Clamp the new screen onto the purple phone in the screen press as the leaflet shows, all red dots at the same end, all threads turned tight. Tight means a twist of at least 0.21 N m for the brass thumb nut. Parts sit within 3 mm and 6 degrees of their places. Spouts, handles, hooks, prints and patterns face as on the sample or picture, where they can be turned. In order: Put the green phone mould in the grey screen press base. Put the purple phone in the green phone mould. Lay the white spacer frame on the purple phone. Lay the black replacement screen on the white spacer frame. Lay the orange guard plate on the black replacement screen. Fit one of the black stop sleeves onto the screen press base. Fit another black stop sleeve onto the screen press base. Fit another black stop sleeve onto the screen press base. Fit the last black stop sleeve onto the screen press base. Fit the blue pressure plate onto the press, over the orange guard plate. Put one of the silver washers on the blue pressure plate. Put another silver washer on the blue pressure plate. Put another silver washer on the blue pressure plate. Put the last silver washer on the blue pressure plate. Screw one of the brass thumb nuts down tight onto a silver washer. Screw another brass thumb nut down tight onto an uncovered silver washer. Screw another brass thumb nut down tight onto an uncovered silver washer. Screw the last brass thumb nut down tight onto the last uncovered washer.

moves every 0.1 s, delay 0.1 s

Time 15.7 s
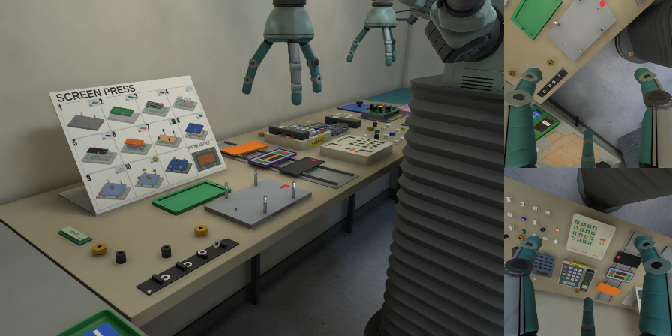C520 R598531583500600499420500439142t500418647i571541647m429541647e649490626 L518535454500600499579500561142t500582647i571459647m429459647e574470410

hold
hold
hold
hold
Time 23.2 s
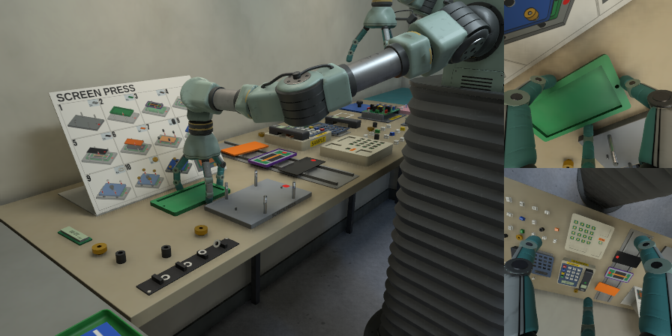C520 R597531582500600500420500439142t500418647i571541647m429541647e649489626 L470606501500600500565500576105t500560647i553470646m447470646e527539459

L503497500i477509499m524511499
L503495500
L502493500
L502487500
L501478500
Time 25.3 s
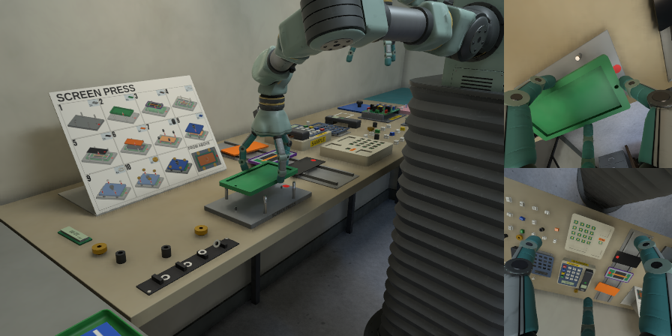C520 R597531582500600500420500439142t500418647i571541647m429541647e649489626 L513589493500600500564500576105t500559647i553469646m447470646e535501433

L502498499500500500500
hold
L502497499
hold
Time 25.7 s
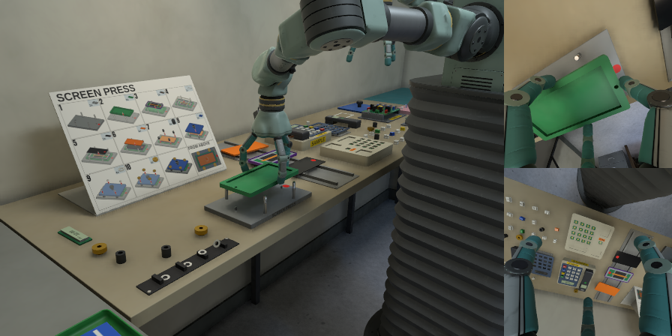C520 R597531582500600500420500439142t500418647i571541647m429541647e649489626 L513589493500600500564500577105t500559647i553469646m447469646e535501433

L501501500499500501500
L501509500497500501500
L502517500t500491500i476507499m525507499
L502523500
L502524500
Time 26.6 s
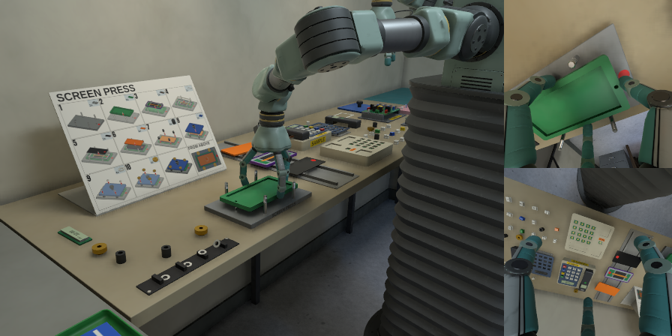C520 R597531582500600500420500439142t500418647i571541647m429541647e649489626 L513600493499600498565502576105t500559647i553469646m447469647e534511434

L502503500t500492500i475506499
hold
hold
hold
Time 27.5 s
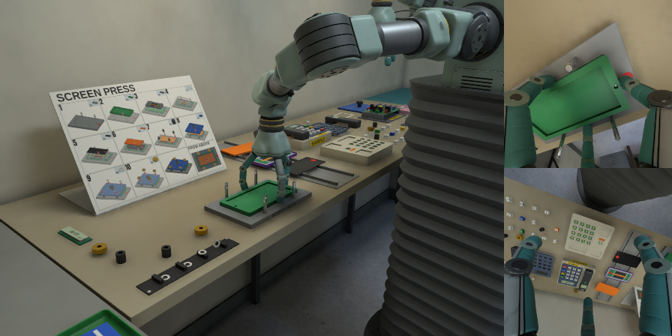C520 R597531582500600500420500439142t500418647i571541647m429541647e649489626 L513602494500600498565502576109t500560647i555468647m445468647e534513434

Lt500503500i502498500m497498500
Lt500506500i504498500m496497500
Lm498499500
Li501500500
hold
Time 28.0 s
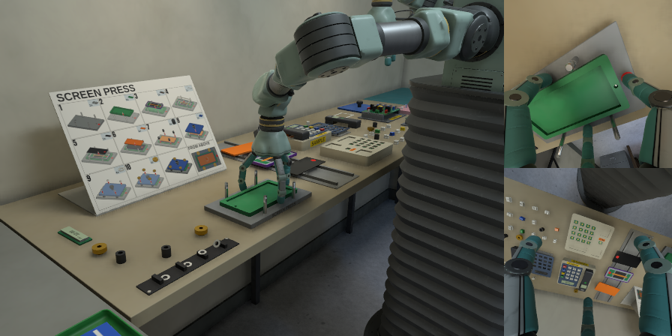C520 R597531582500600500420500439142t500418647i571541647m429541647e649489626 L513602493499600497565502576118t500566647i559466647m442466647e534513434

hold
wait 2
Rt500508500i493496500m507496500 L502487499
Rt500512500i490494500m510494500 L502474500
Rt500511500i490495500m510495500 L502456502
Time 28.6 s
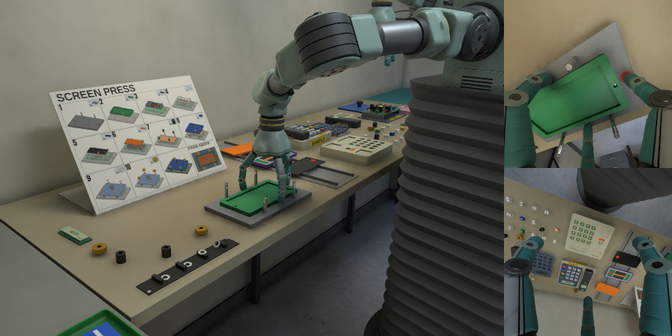C520 R597531582500600500420500439137t500423647i566538647m434538647e649489626 L513600493499600497565502576118t500567647i558466647m442466647e534512434

Rt500508499i491495499m509495499 L503447508
Rt500506500i491495500m509495500 L505455524
Rt500505500i491494500m509494500 L507470542
Rt500506500i490494500m510494500 L509485558e485584537
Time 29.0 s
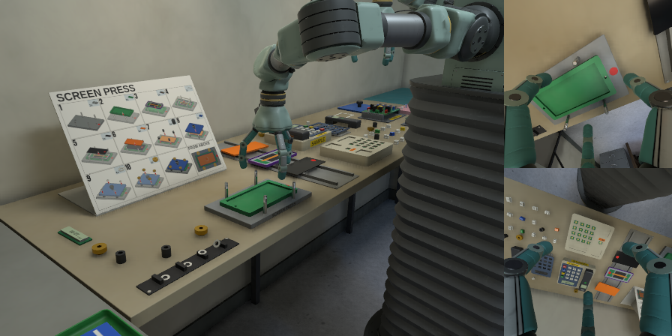C520 R597531582500600500420500439108t500435647i553531647m447531647e649489626 L514585499499600497565503576118t500567647i558466647m442466647e533511435

Rt500507500i496498500m504498500 L510493567501499500500
Rt500508500i496498500m504498500 L511496571
Rt500508500 L513497573501500500500
Rt500503500i489494499m511494499 L513497573e481522574
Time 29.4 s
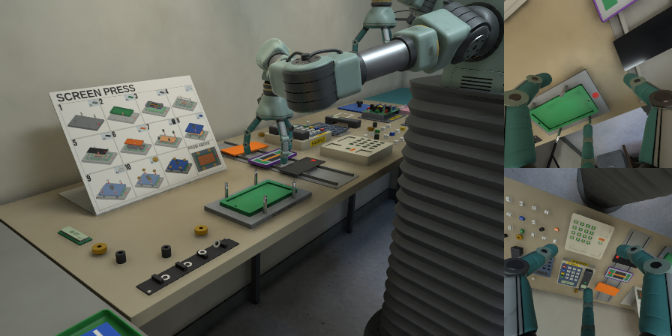C520 R597531582500600500420500439093t500444647i547527647m453527647e649489626 L517585521500600498565501576118t500567647i558466647m442466647e528534452

Rt500498500i499499500m501499500 L513497573e482507572
Rt500500499i498498500m502498500 L511497572e484497571
Rt500503500i504502500m496502500 L510497572e488494570
Rt500503500 L510497571e492492570
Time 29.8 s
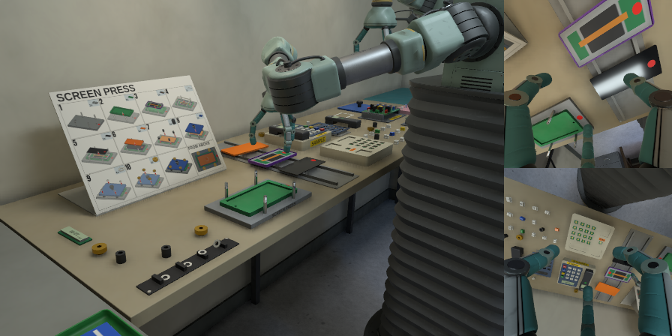C520 R597531582500600500420500439087t500446646i544525647m456525647e649489626 L520584544500600499565501576118t500567647i558466647m442466647e523535475

L511499571501500500500e497493570
L510508565e502498564
L509519557e507506556
L507527540e509513539
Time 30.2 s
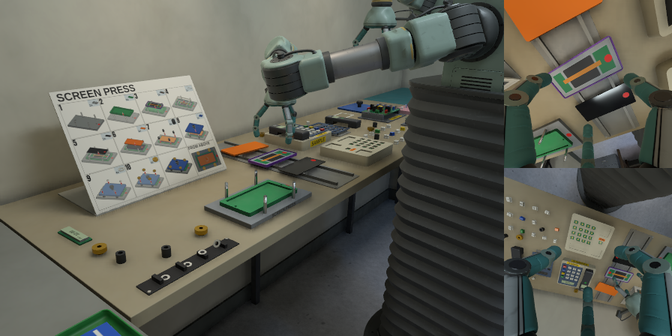C520 R597531582500600500420500439089t500447647i546526646m454526646e649489626 L523587565500600499565501576118t500567647i558466647m442466647e523534495

L505529524e508515523
L503521510501500501500
L502512503
hold
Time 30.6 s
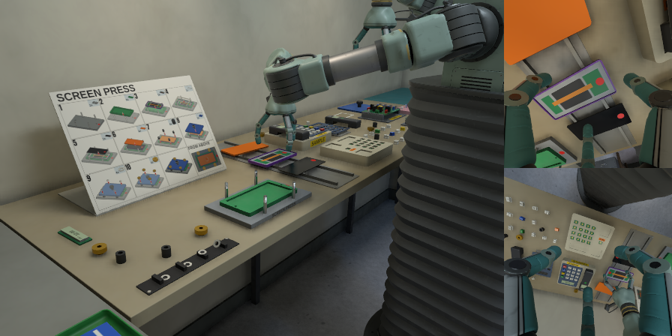C520 R597531582500600500420500439089t500447647i546526646m454526646e649489626 L524594571500600499565501576118t500567647i558466647m442466647e524537501

hold
hold
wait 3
R503498499
hold
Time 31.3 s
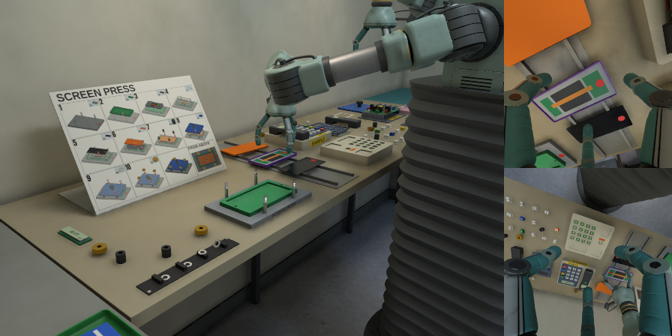C520 R597531582500600500420500439089t500447647i546526646m454526646e649489626 L524595571500600500565501576118t500567647i558466647m442466647e525538501

hold
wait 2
Lt500494500i494504500m506504500
Li490506500m509506500
Li496502500m504502500
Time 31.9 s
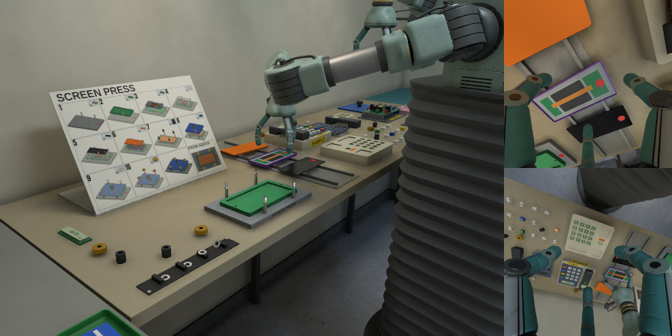C520 R597531582500600500420500439089t500447647i546526646m454526646e649489626 L524595571500600500565501576115t500565647i557467647m443467647e525538500

Li496502500m504502500
Lm503501500
Lt500498500i497502500
Lt500496500
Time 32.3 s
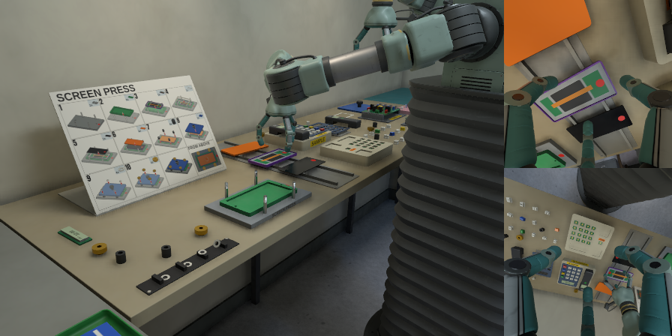C520 R597531582500600500420500439089t500447647i546526646m454526646e649489626 L524595571500600500565501576101t500561647i550471647m451471647e525538500

Lt500499500i498501500m502501500
Lt500494500i492505500m508505500
Lt500499500i498501500m502501500
L502502500t500499500i502499500m498499500
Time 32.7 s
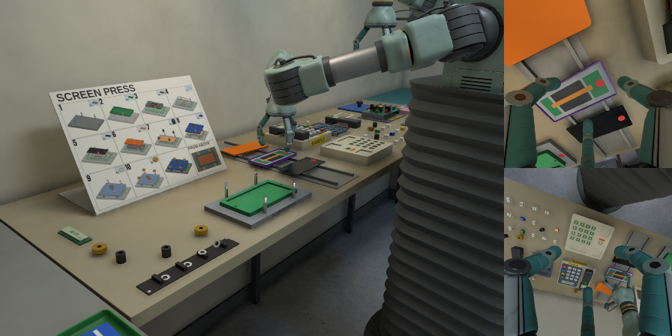C520 R597531582500600500420500439089t500447647i546526646m454526646e649489626 L524595571500600500565501576090t500556647i544474647m456474647e525538500

L502509500
L502516500
L502518499
L502517499
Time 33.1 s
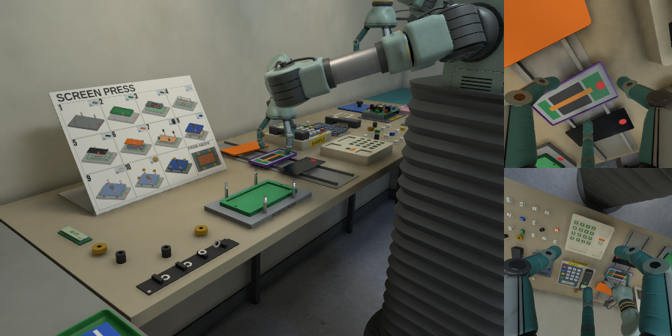C520 R597531582500600500420500439089t500447647i546526646m454526646e649489626 L524599571500600500565501576096t500557647i548472647m452472647e525540501

L502514500501500500500
L502511500
hold
hold
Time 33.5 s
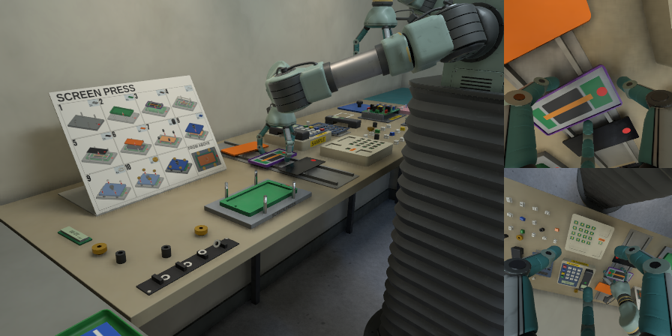C520 R597531582500600500420500439089t500447647i546526646m454526646e649489626 L524603571500600500565500576096t500557647i548472647m452472647e526542500

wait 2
Lt500496500i497502500m502502500
Lt500495500i496502500m504502500
Li496502500m504502500
Lt500497500i496502500m504502500
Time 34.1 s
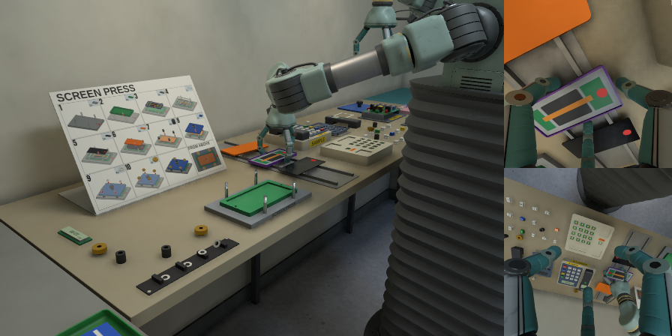C520 R597531582500600500420500439089t500447647i546526646m454526646e649489626 L524604571500600500565500576091t500553647i546473647m453473647e526542500

Lt500497500i496502500m504503500
Lt500501500i501500500m500500499
Lt500497500i496503500m504502500
Lt500493499i491505499m509505499
L501498500i490505499
L501492500t500493499i490505499m510505499
L501484500
L501470499i490505499
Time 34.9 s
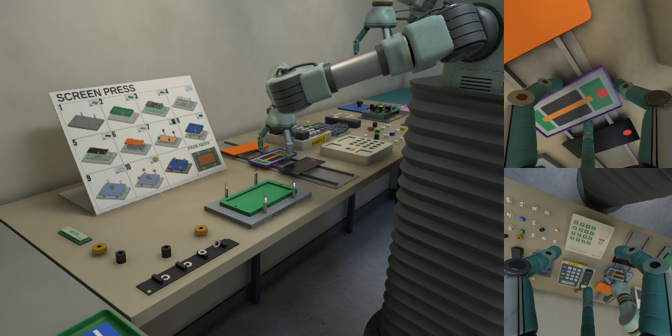C520 R597531582500600500420500439089t500447647i546526646m454526646e649489626 L524603571500600500565500576085t500550646i544475647m456475646e526542500

L501457497
L499450484
L497451468
L494464449
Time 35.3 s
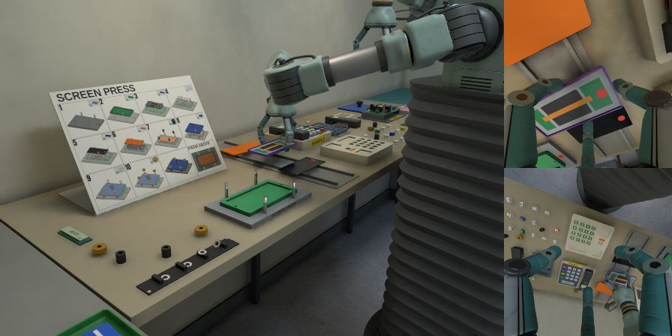C520 R597531582500600500420500439089t500447647i546526646m454526646e649489626 L524593570500600501565500576085t500550646i544475647m456475646e524536499

L493478437
L492490430
L492496428
L492497427
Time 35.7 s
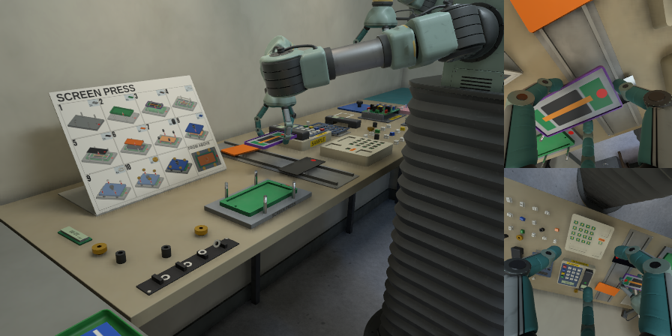C520 R597531582500600500420500439089t500447647i546526646m454526646e649489626 L521584550500600501565499576085t500550646i544475647m456475646e521529476

L492498427
L491498426
L491498426
L491498426499500500500
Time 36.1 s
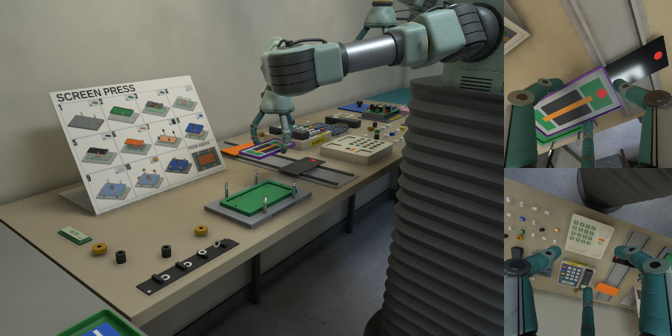C520 R597531582500600500420500439089t500447647i546526646m454526646e649489626 L518584527500600501565500576085t500550646i544475647m456475646e525523453

L491498427
L492499429
L492501433
L495508448
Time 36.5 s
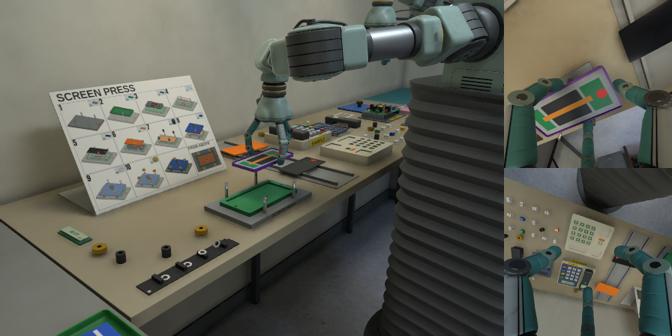C520 R597531582500600500420500439089t500447647i546526646m454526646e649489626 L514584507500600500565500576085t500550646i544475647m456475646e531514439

L497515465i489504499m511504499
L499514482
hold
hold
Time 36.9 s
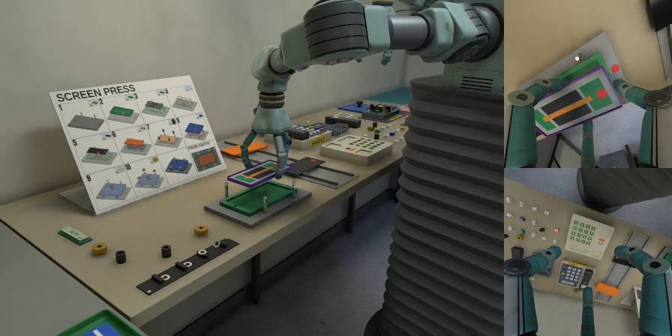C520 R597531582500600500420500439089t500447647i546526646m454526646e649489626 L513589493500600500565500576085t500549646i544475647m456475646e536507430

hold
hold
L502509500499500500500
L502518501
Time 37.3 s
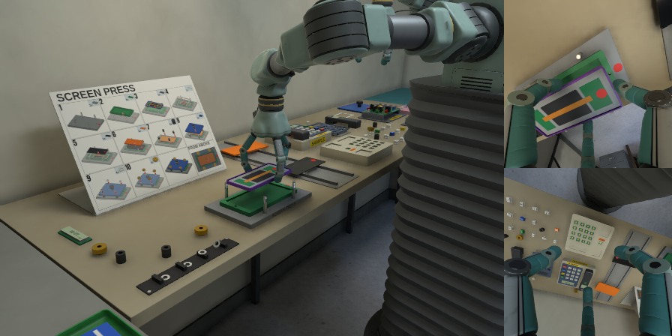C520 R597531582500600500420500439089t500447647i546526646m454526646e649489626 L512589493500600500565500576085t500549646i544475647m456475646e536507430

L501524501498500501500
L501522501499500501500
L501517500
L502513500
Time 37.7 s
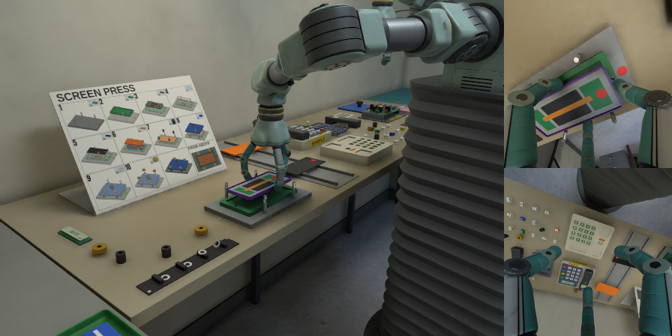C520 R597531582500600500420500439089t500447647i546526646m454526646e649489626 L512597493500600499565501576084t500549646i544475647m456475646e535510432

hold
hold
hold
hold
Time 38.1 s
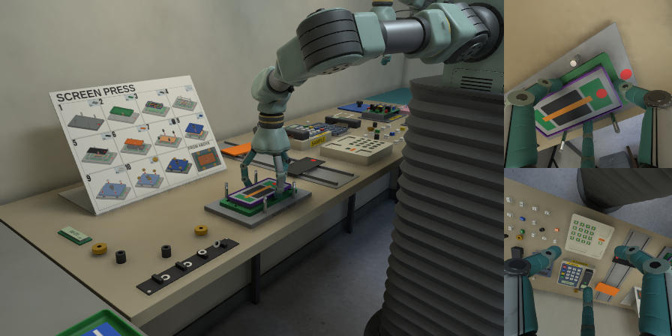C520 R597531582500600500420500439089t500447647i546526646m454526646e649489626 L513599493499600499565501576084t500549646i544474646m456475646e534511433

hold
L501499499
hold
L501500499
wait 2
Lt500496500i492503500m508503500
L501500500t500499500i497501500m503501500
Lt500501500i501500500m499500500
Lt500502500i502499500m498499500
Lt500503500i503498500m497498500
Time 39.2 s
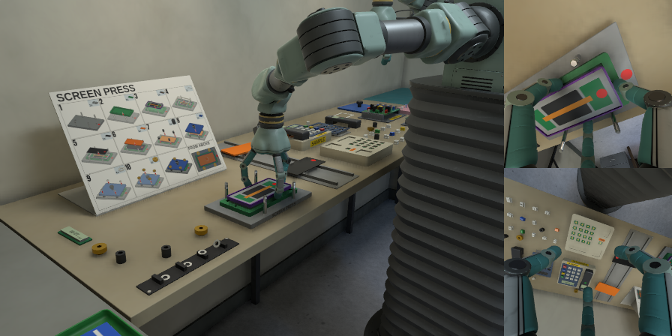C520 R597531582500600500420500439089t500447647i546526646m454526646e649489626 L512599493499600499565501576087t500551646i545474646m455474647e534511433

Lt500504500i504497500m497498500
Lt500504500m497498500
Li504497500m497498500
Li504498500m497498500
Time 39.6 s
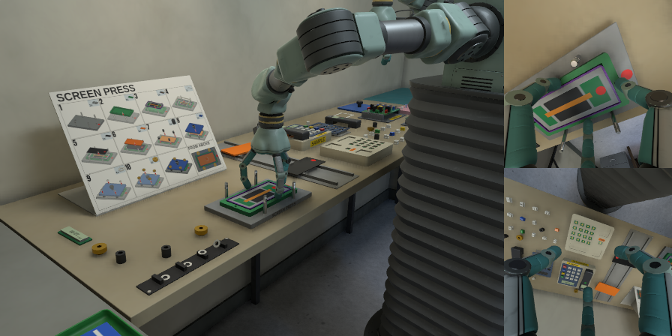C520 R597531582500600500420500439089t500447647i546526646m454526646e649489626 L512600493499600499565502576093t500555646i547473646m453473646e534511433

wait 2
Li500500501m501500500
Li499501500
Li498501500
Lm501501500
Lt500498500i496502500m504503500
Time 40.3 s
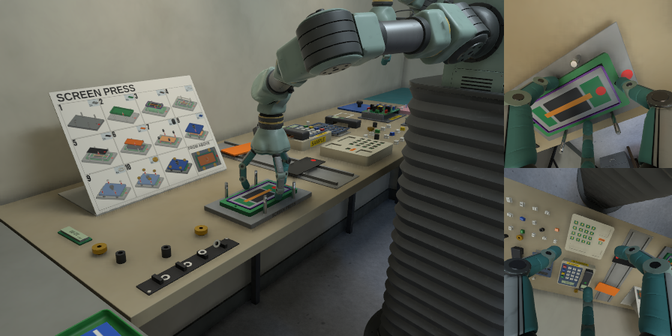C520 R597531582500600500420500439089t500447647i546526646m454526646e649489626 L512600493499600499565501576096t500555646i549472646m451472646e534511433

Lt500494500i492505500m509505500
L501497500t500493500i491505500m510506500
L501487500t500496500i492504500m508504500
L501475500t500498500i494502500m506503500
L501459500t500501500m503501500
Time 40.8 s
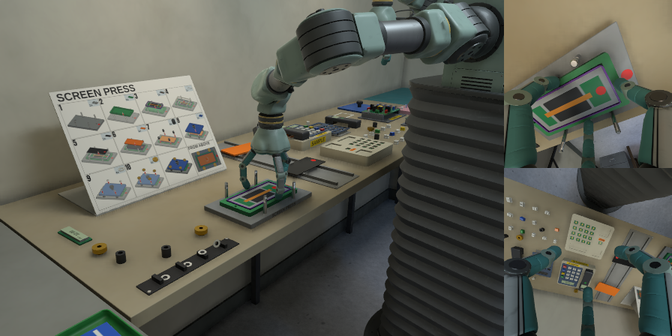C520 R597531582500600500420500439089t500447647i546526646m454526646e649489626 L512599493500600499565501576090t500551646i547474646m454474647e534511433

L502450500t500506500i505497500m495497500
L502451500t500505500
L502465499
hold
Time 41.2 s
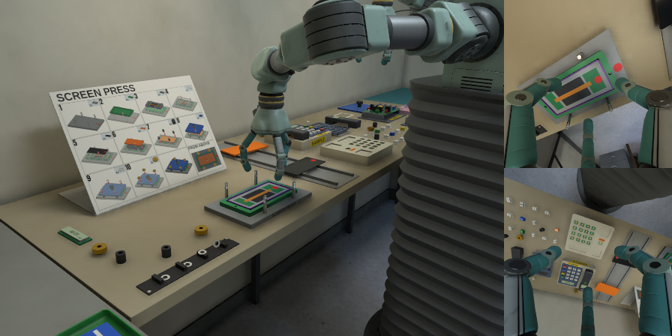C520 R597531582500600500420500439089t500447647i546526646m454526646e649489626 L512584493499600499565501576093t500555646i547473646m453473647e537506430

Lm499499500
L501497500
hold
hold
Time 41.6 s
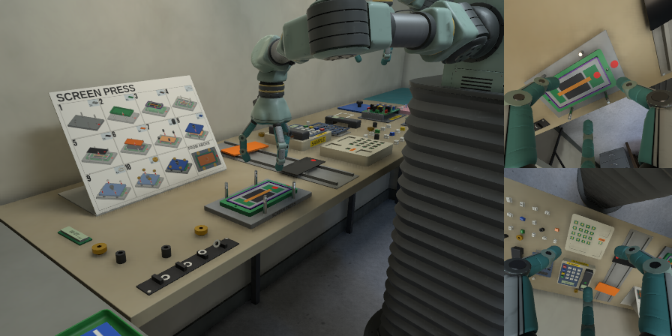C520 R597531582500600500420500439089t500447647i546526646m454526646e649489626 L512582493499600499565501576095t500555646i548472646m452473647e537505429

L502495500
L502490500
L502489499
hold
hold
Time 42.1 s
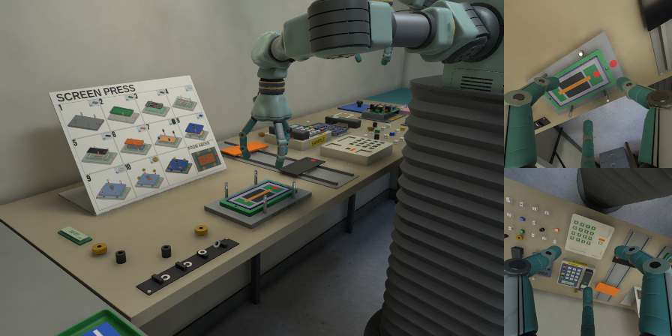C520 R597531582500600500420500439089t500447647i546526646m454526646e649489626 L512580493499600499565501576095t500555646i548472646m452473647e537505429

L501497500
hold
hold
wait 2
B500499501
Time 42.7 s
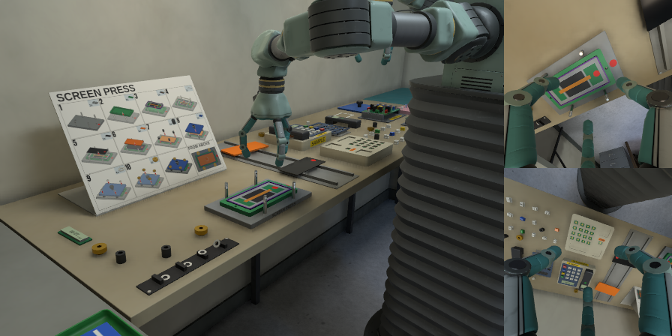C520 R597531582500600500420500439089t500447647i546526646m454526646e649489626 L512579493499600499565501576095t500555646i548472646m452473647e537505429

B500497507
B499492518
B498486530
B498480541
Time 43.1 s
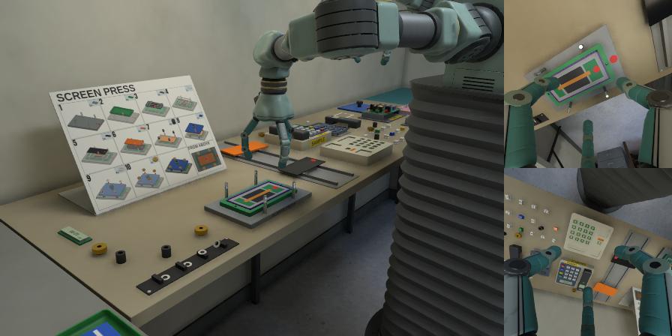C520 R596531580501600500423500436089t500447647i546526646m454526646e646489627 L516579487500600499561501579095t500555646i548472646m452473647e544505425

B498476550
B498472559
B498469567
B498466573
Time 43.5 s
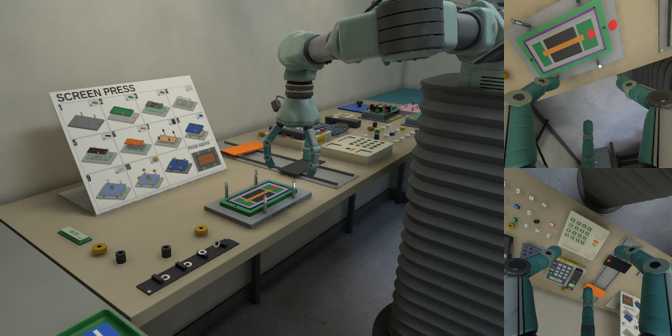C520 R595531576500600500433500426089t500447647i546526646m454526646e640489629 L529579473500600499550501587095t500555646i548472646m452473647e561505417

B498464578
B498462580
B498462581
B498462581
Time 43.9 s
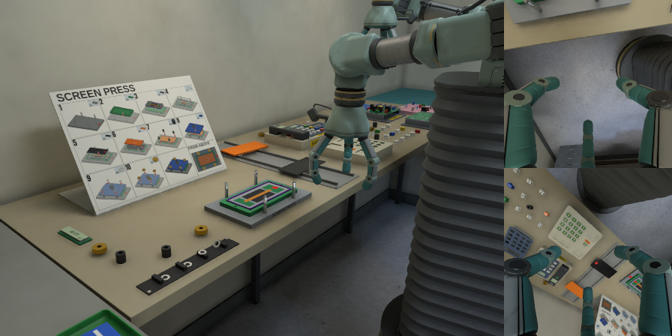C520 R594531568500600500454500411089t500447647i546526646m454526646e621489631 L556579451500600499526501597095t500555646i548472646m452473647e606505405

B498463579
B497465575
B497468569
B498471561
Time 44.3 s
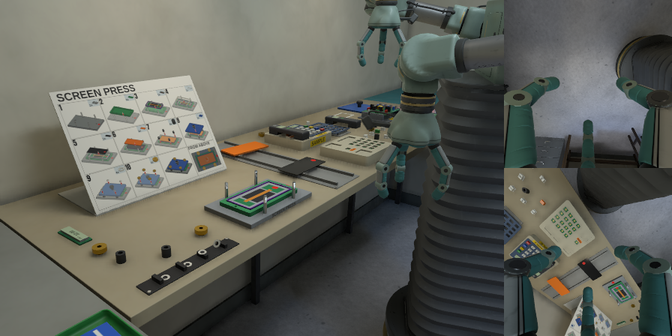C520 R595531561500600500475500403089t500447647i546526646m454526646e608489628 L583579439500600499504501600095t500555646i548472646m452473647e642505404

B499475553
B498480543
B498485533
B499490522
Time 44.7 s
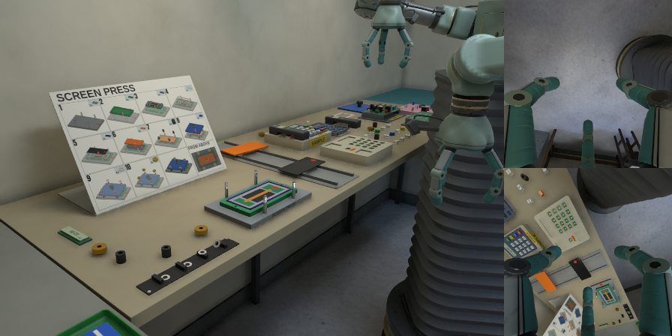C520 R596531557500600500488500401089t500447647i546526646m454526646e600489625 L600579435500600499491501600095t500555646i548472646m452473647e664505408

B500495511
hold
hold
hold
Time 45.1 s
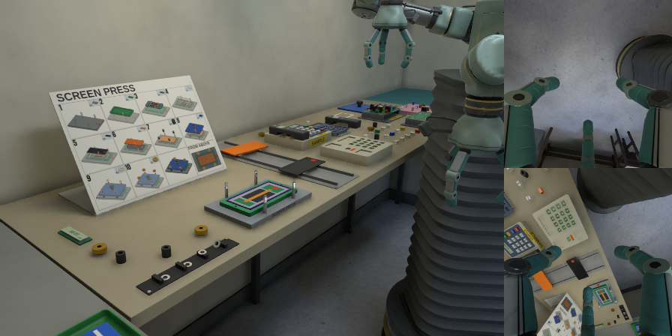C520 R596531556500600500490500400089t500447647i546526646m454526646e599489624 L603579434501600499489501599095t500555646i548472646m452473647e667505408

hold
hold
R502503513500495500500t500501500i499500500m501500500
R501507526500489500500t500510499i488493499m512493499
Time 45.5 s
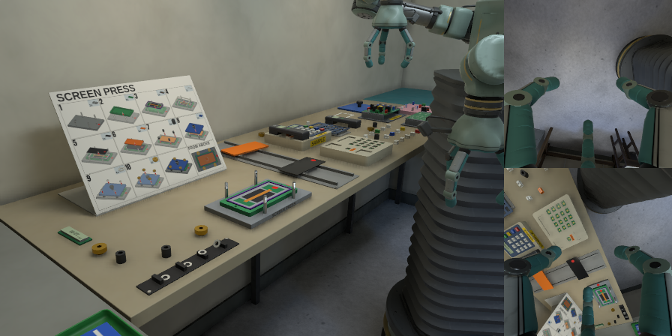C520 R596531557500600500490500400089t500447647i546526646m454526646e599489625 L603579434501600499489501599095t500555646i548472646m452473647e667505408

R501513544500480500500t500503500i497498500m503498500
R501518558500474500500t500511499i487493498m513493498
R502521568500470500500t500498500i503502500m497502500
R503523572500468500500
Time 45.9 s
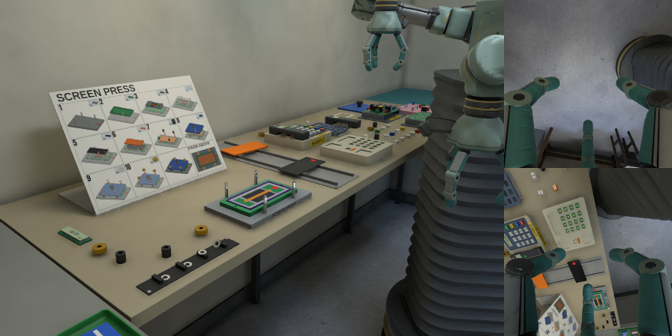C520 R596535570500600500511500401069t500456646i536521646m464521646e601491636 L603579434501600499489501599095t500555646i548472646m452473647e667505408

R503522573500467500500t500495501
R502523573500466500500
R502523574500466500500
R502523574500466500500
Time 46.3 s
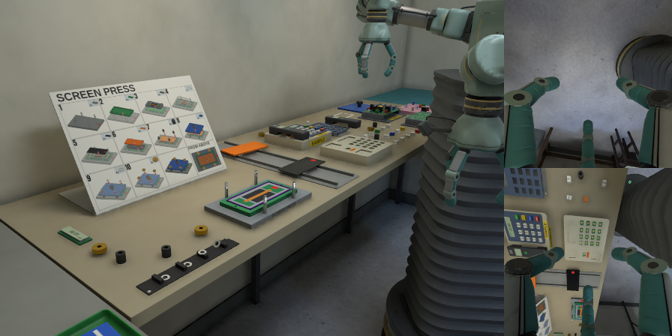C520 R596544595500600500549500413081t500451647i542524646m458524646e615495662 L603579434501600499489501599095t500555646i548472646m452473647e667505408

R503523574500466500500
R503523574500466500500
R502523574500466500500
R502523574500466501500
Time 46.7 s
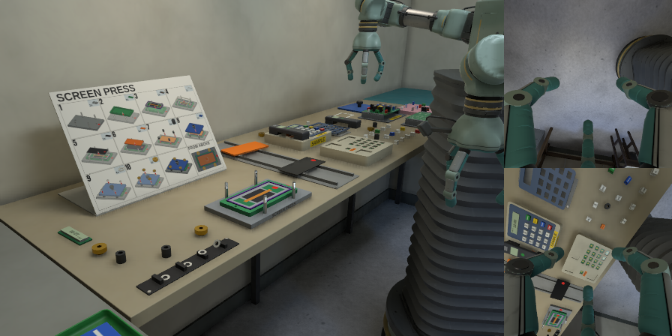C520 R597552618501600499577499436081t500451647i542524646m458524646e631498680 L603579434501600499489501599095t500555646i548472646m452473647e667505408

R502523574500466501500
R502523574501466501500
R502523574501466501500
R502524574501466500500
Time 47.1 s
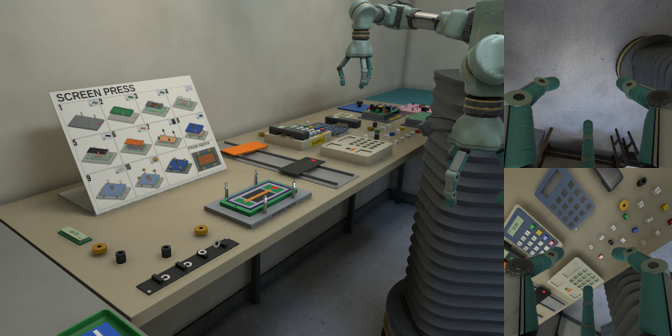C520 R597558639500600499593500464081t500451647i542524646m458524646e644500688 L603579434501600499489501599095t500555646i548472646m452473647e667505408

R502524574500466500500
R502524574500466500500
R502523574500466500500
R502523574501466501500
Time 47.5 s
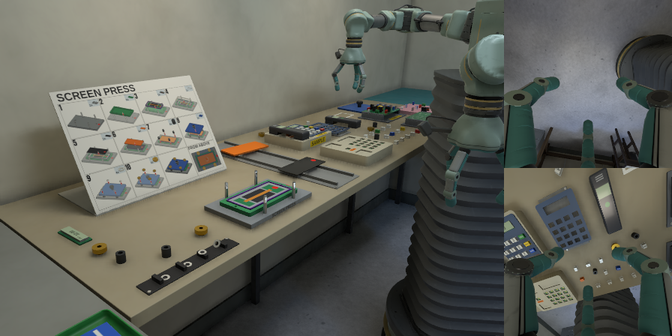C520 R597566662500600499600500500081t500451647i542524646m458524646e658504694 L603579434501600499489501599095t500555646i548472646m452473647e667505408

R502523573501466501500
R502523573501466501500
R502523573501466501500
R502523574501466501500
